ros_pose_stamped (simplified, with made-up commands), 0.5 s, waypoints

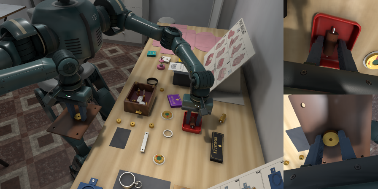R 319 -215 133, 0 -1 -100, -92 -40 0, 29. L 597 126 21, 1 0 -100, -91 -42 0, 29. Base. Camera 804 -472 646, -48 60 -63, 77 64 2
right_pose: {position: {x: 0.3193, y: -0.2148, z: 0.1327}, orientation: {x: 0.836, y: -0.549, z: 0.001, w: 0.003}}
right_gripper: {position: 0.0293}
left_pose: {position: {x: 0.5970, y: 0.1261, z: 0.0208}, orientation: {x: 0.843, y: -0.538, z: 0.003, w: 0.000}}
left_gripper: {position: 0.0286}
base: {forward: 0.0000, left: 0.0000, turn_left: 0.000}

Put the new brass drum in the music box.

right_pose: {position: {x: 0.3194, y: -0.2148, z: 0.1331}, orientation: {x: 0.836, y: -0.549, z: 0.001, w: 0.003}}
right_gripper: {position: 0.0001}
left_pose: {position: {x: 0.6007, y: 0.1319, z: 0.0575}, orientation: {x: 0.837, y: -0.547, z: 0.009, w: -0.007}}
base: {forward: -0.0001, left: 0.0000, turn_left: 0.000}
